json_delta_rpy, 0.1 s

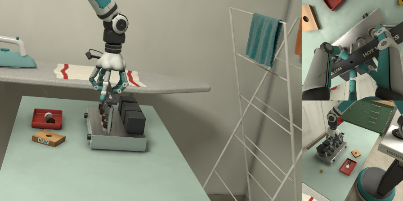R 556 270 167, 2 0 -100, 100 9 2, 35, tips 0 -27 133, 89 -29 145, 14 21 133, -14 21 133, -100 -32 140. Camera 481 -1260 603, 15 95 -28, 98 -11 14

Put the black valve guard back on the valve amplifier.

{"arm": {"position": {"x": 0.0, "y": -0.3, "z": -2.0}, "rotation": {"roll": 0.1, "pitch": 0.2, "yaw": 0.0}, "grip": 0.13}}
